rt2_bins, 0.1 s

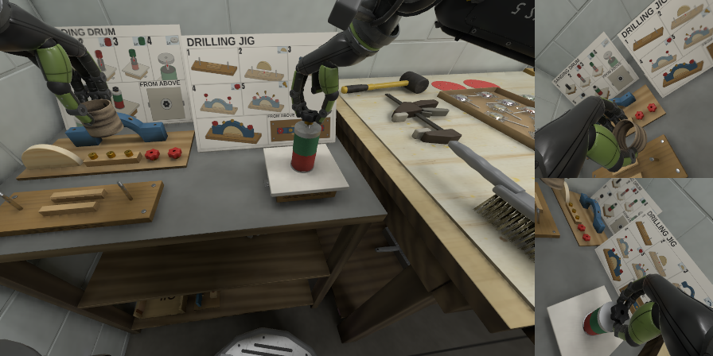R 482 -28 133, 0 0 -100, 68 73 0, 27, tips 14 24 124, 24 67 126, 6 65 126, -10 43 55, -22 42 50. L 381 329 170, 0 0 -100, -96 -29 -1, 45, tips 15 -18 124, 21 -78 125, 4 -79 125, -12 -73 122, -28 -75 109. Base. Head 7 45. Camera 101 11 321, 71 9 -70, 12 -99 0

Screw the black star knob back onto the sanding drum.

0 127 128 128 128 127 89 226 128 128 128 128 128 128 128 128 128 128 128 128 128 128 128 128 128 128 128 128 128 174 128 128 128 128 128 128 128 128 128 128 128 128 128 128 128 128 128 128 128 128
